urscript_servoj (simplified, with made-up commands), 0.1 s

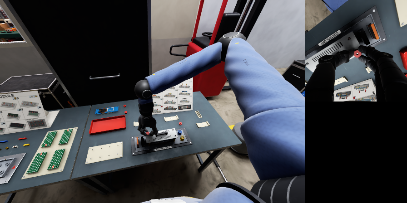R joints 97 27 -113 128 -71 -7 132, 541 -73 101, 0 -1 -100, 56 83 -1, 10, tips 0 -17 176, 15 15 177, -15 18 177. Torso joints 802. Base. Head -12 43. Camera 139 -23 773, 71 -14 -69, -20 -98 0
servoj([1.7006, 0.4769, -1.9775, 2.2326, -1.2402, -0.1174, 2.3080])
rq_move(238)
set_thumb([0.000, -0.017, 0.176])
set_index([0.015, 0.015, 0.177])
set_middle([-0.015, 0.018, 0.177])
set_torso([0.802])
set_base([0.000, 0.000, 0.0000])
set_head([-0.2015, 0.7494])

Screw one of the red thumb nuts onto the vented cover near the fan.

servoj([1.6894, 0.4817, -1.9607, 2.2403, -1.2501, -0.1288, 2.7258])
rq_move(255)
set_thumb([0.000, -0.003, 0.170])
set_index([0.015, 0.007, 0.174])
set_middle([-0.015, 0.012, 0.175])
set_torso([0.800])
set_base([0.000, 0.000, -0.0001])
set_head([-0.2035, 0.7497])
